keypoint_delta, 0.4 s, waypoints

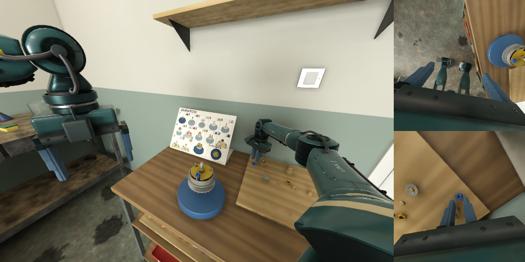R 335 459 615, -2 100 2, -52 -3 85, 19. L -214 185 231, 0 100 0, 87 0 50, 110. Base. Head -30 25. Camera 518, 0 42 91, 100 0 0

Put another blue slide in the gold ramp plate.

R497525499501499496498499505 L500500500 B500500500 E500500
